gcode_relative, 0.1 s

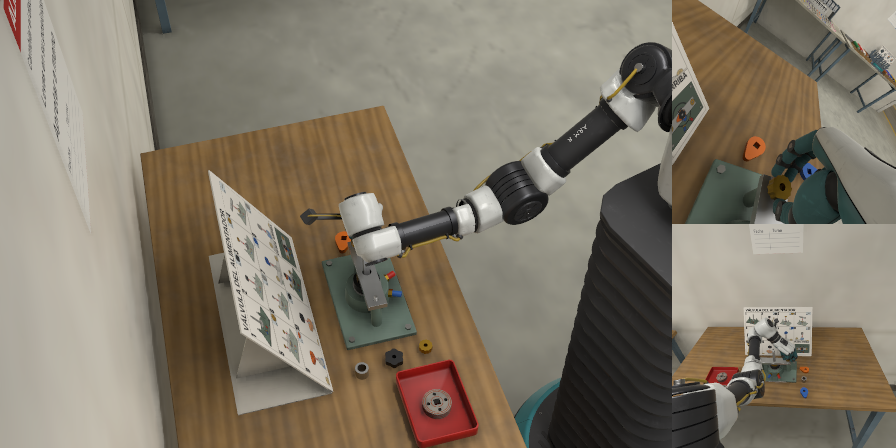R 494 -438 111, 0 0 -100, -49 -87 0, 20, tips 7 29 123, 25 61 124, 6 65 125, -9 40 58, -22 40 52. Base. Camera 1062 681 1562, -28 -61 -74, -88 48 -5

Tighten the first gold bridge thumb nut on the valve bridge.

G91 G1 X-0.9 Y-0.3 Z0.7 A0.0 B0.0 C8.8 S31.5
M100 (thumb) 1.3 -5.7 0.2
M100 (index) 0.3 5.7 0.2
M100 (middle) 0.0 5.4 0.4
M100 (ring) 0.1 0.1 1.7
M100 (little) -0.2 0.2 1.7
